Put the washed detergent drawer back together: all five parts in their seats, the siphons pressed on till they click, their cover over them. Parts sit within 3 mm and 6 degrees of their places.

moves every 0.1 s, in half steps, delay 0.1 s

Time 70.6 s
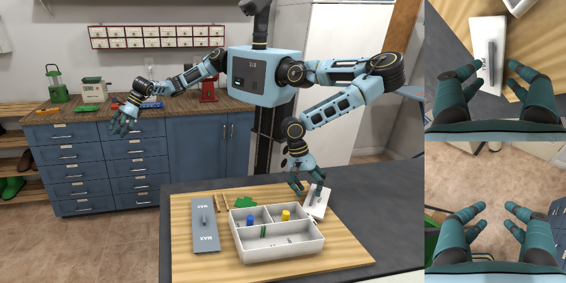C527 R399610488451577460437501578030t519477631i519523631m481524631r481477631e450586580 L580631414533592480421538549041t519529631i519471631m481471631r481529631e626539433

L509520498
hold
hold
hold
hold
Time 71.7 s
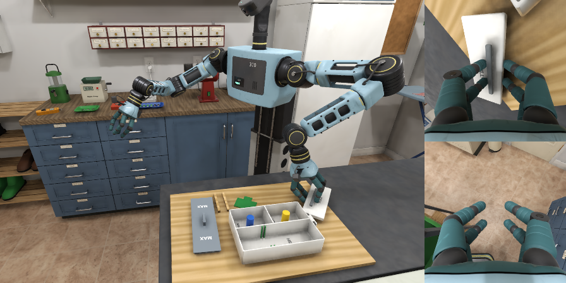C527 R399610487451577460437501578030t519477631i519523631m481524631r481477631e450586580 L581636413533592480422538549024t519520631i519479631m481480631r481520631e625541432

L501496502r500462476
L501492502r500463477
L500486503t500476488
L500478503m500538476
L500470503
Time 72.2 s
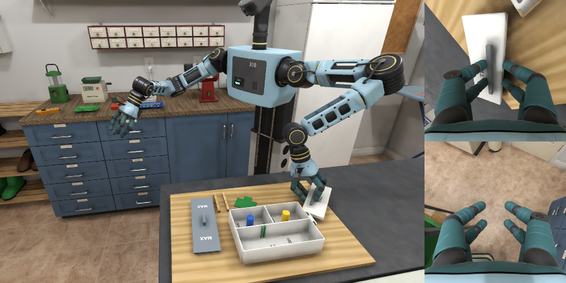C527 R399610487451577460437501578030t519477631i519523631m481524631r481477631e450586580 L581635413533592480422538549021t519518629i519480631m481481631r481519630e625540432

L501464502
L502468503
L501478502
hold
hold
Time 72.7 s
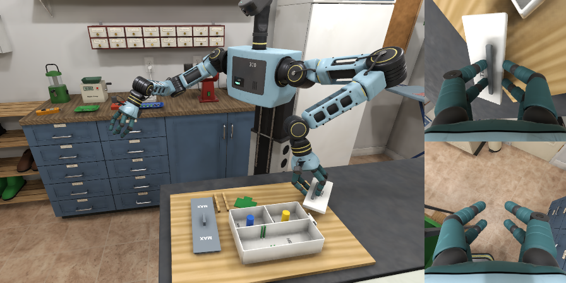C527 R399610488451577460437501578030t519477631i519523631m481524631r481477631e450586580 L581629413532592480422538549021t519518629i519481631m481481631r481519630e626535434

hold
L504492499505496506500
L508484494510492513500
L514470486517486525500
L520458477524480537500e526434556
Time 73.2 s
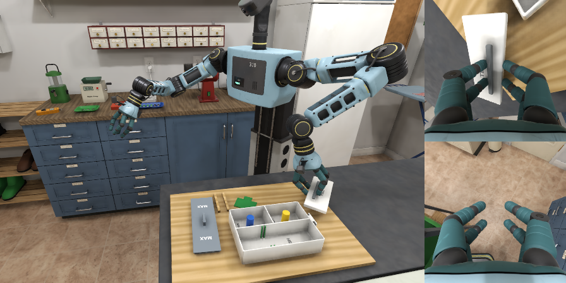C527 R399610487451577460437501578030t519477631i519523631m481524631r481477631e450586580 L582627413529594484419533548021t519518629i519481631m481481631r481519630e627532435

L520448471529474549500e535442567
L519446467529470556500e542466566
L519450462529468562500
L516456462527468563500
L512464460523470564500t500477489
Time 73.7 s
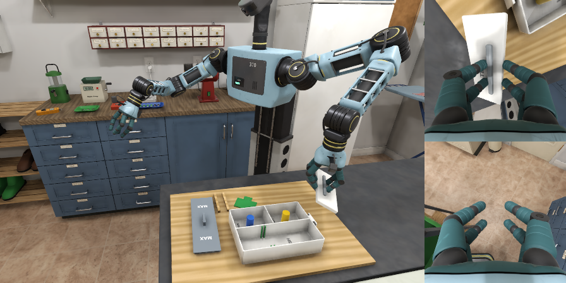C527 R399610488451577460437501578030t519477631i519523631m481524631r481477631e450586580 L585618407493599508406491533021t519518629i519480631m481481631r481519630e634522448

L509470463520470563500
L506476462518470565500
L503482462517470566500
L500486462514470566500
L497492461509470567500
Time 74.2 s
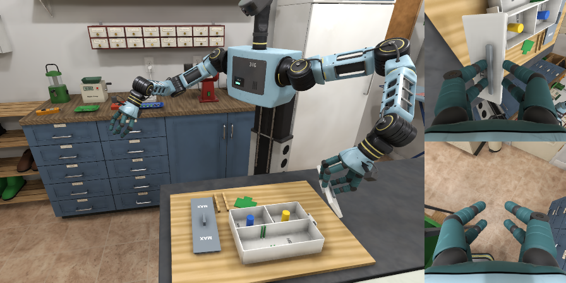C527 R399610487451577460437501578030t519477631i519523631m481524631r481477631e450586580 L585612398445582515418444508021t519518629i519481631m481481631r481519630e641530453

L493496462505470565500
L490500462504470566500
L489500463501470566500
L487502462498470565500
L486504463496470562500
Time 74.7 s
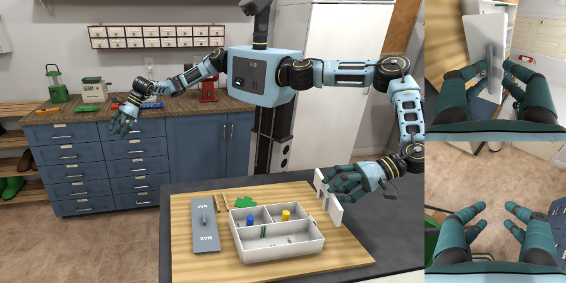C527 R399610487451577460437501578030t519477631i519523631m481524631r481477631e450586580 L583611389411545503455411490021t519518629i519481631m481481631r481519630e643543452

L485508466493472559500
L488514472493476546500
L491518482495482532500
L495518491496490518500
L499514498
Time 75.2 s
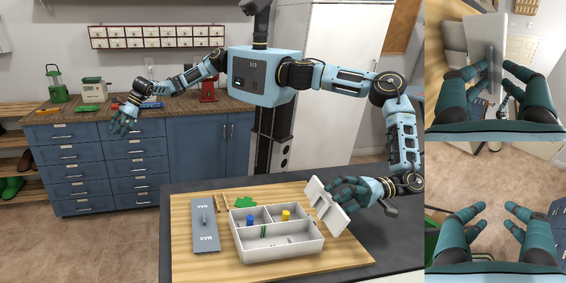C527 R399610487451577460437501578030t519477631i519523631m481524631r481477631e450586580 L580613382402511485491401489021t519518629i519480631m481481631r481519630e640555446

L498508501
hold
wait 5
L501496504
hold
hold
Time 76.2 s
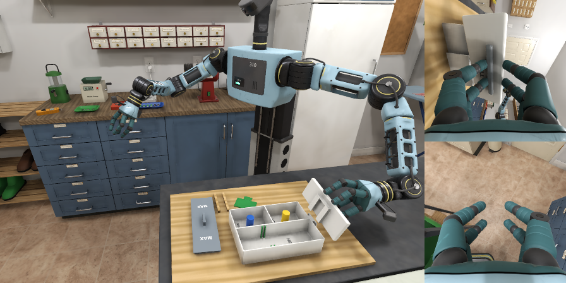C527 R399610487451577460437501578030t519477631i519523631m481524631r481477631e450586580 L580615381402509484493401489021t519518629i519480631m481481631r481519630e639556444

Lt500478490i500539475m500538475
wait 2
L498504504e490496485
L497510505500500503500
L497512505
L498512504
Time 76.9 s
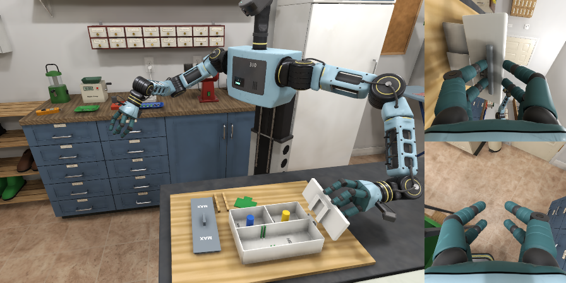C527 R399610487451577460437501578030t519477631i519523631m481524631r481477631e450586580 L579616382402508484493401489021t519518629i519481631m481481631r481519630e638555443

L500508503e486498483
L500506503e485498481
Le488494484
hold
L498500504
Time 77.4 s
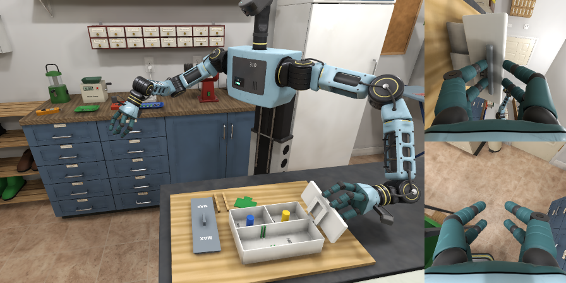C527 R399610487451577460437501578030t519477631i519523631m481524631r481477631e450586580 L579618382402507484494401489021t519518629i519481631m481481631r481519630e635555440

L497498502
L497498502499500498500e496494495
L495496504499500496500e499492496
L494496505503502490500e507488509
L491494505503502485500e516486518
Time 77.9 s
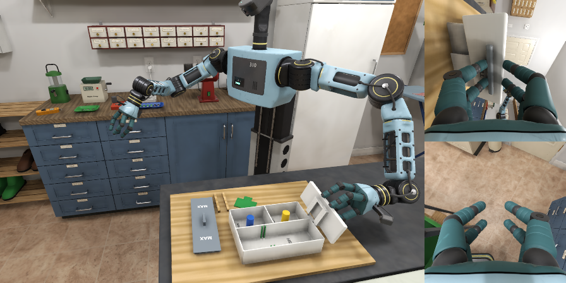C527 R399610487451577460437501578030t519477631i519523631m481524631r481477631e450586580 L579618382402508484493401489021t519518629i519481631m481481630r481519630e634554439

L491492505502502480500
L491492505500502477500
L491494505496502475500
L489494506493502475500
L491498507489502476500
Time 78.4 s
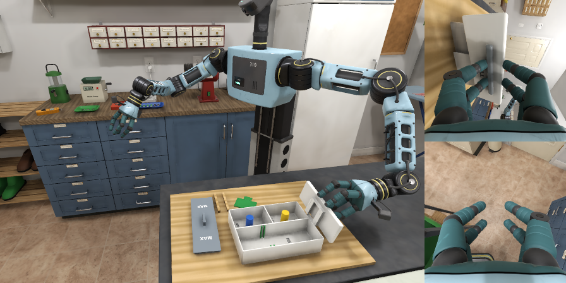C527 R399610487451577460437501578030t519477631i519523631m481524631r481477631e450585580 L577617382404523486479403489021t519518629i519481631m481481630r481519630e638551444

L492500506489500480500
L494506505493500485500
L495506504497500490500
L497506502498500494500
hold
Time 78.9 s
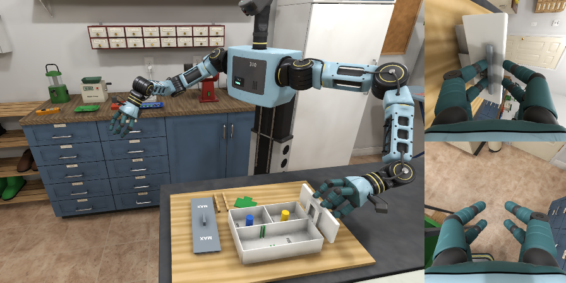C527 R399610487451577460437501578030t519477631i519523631m481524631r481477631e450585580 L575619383408535484465406494021t519518629i519481631m481481630r481519630e640548446

hold
hold
L501506504
L501516504
L500526503
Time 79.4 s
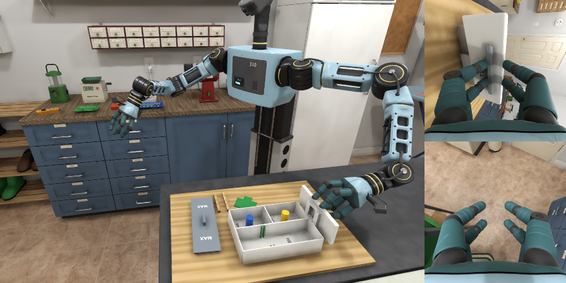C527 R399610487451577460437501578030t519477631i519523631m481524631r481477631e450585580 L575620383408536484464407495021t519518629i519481631m481481630r481519630e640548446

L501532502
L501532502t500479491
L500528503
L500522503
L500516503
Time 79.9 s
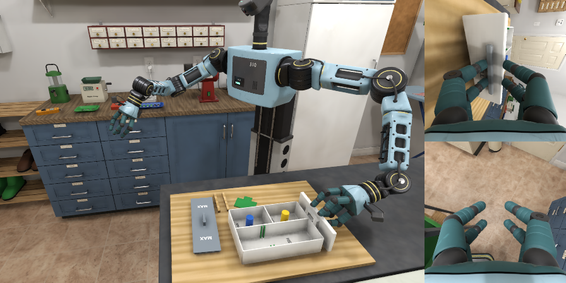C527 R399610487451577460437501578030t519477631i519523631m481524631r481477631e450585580 L575627383408536484465407495021t519519630i519481631m481481630r481519630e637551443

L500510503
hold
hold
hold
Lt500483494i500531483m500531483r500471485
Lt500494498i500512496m500511496r500489496
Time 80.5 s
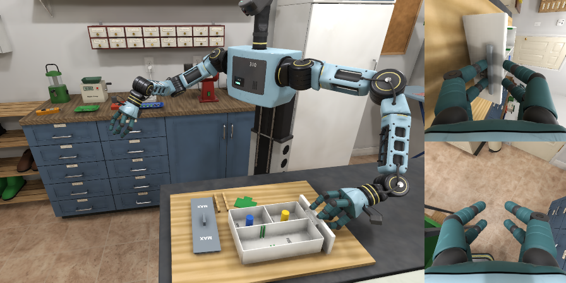C527 R399610487451577460437501578030t519477631i519523631m481524631r481477631e450585580 L575629383408536484464407495021t519519630i519481631m481481630r481519630e636552441

Lt500501500i500499500m500499500r500501500
L501500504t500503500i500497500m500497500r500503500
Lt500505500i500495500m500495500r500505500
Lt500509500i500491500m500490500r500509500
Lt500509500m500492500r500509500
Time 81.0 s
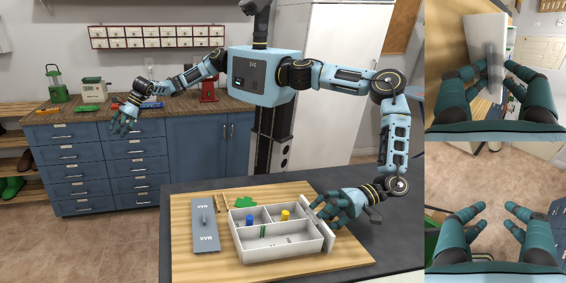C527 R399610487451577460437501578030t519477631i519523631m481524631r481477631e450585580 L575629383408536484464407495030t519523630i519477631m481477631r481523630e636552441

Lt500505501r500506501
Li500498500r500502501
L501496502
L502496503
L505496503
L508496504
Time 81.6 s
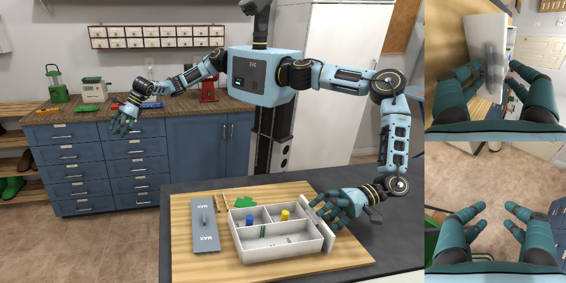C527 R399610487451577460437501578030t519477631i519523631m481524631r481477631e450585580 L575629383408536484464407495043t519530631i519470631m481470631r481530631e636552441

L518492506
L527486509
L537474509
L542462510
L532436508
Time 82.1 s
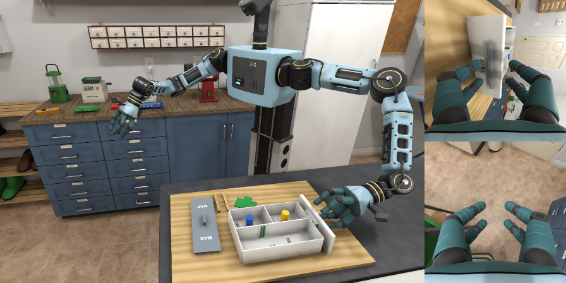C527 R399610487451577460437501578030t519477631i519523631m481524631r481477631e450585580 L579627383408536484464407495043t519530631i519470631m481470631r481530631e638550443

L517416505
L505428503
hold
hold
hold
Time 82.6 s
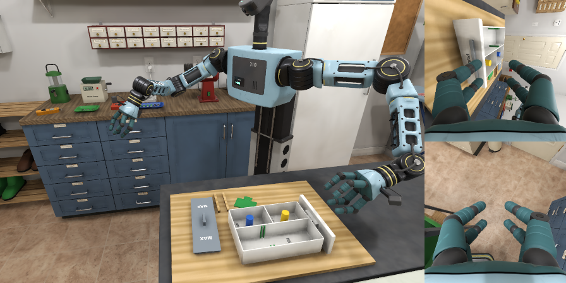C527 R399610488451577460437501578030t519477631i519523631m481524631r481477631e450585580 L583614384408537484464407495043t519530631i519470631m481470631r481530631e643544450

hold
hold
hold
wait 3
Lt500502501i500498501m500498501r500502501
Lt500511502i500489502m500489502r500511502
